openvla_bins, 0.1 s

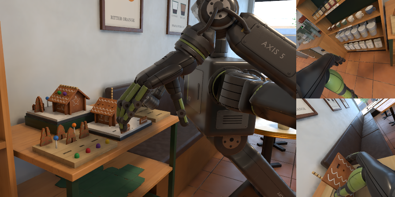R -84 2 1543, -81 7 58, 56 -17 81, 93, tips 15 -6 125, 24 102 125, 6 101 125, -10 40 63, -21 39 58. L 12 44 489, -2 97 22, 99 -1 14, 96, tips 15 12 123, 21 -106 124, 4 -106 125, -13 -107 122, -28 -104 102. Base. Camera 1236, 2 -97 -22

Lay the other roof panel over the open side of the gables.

128 126 127 128 128 128 207 128 128 128 128 127 128 128 128 128 128 128 127 128 128 128 128 128 128 128 128 128 255 128 128 128 128 128 128 128 128 128 128 128 128 128 128 128 128 128 128
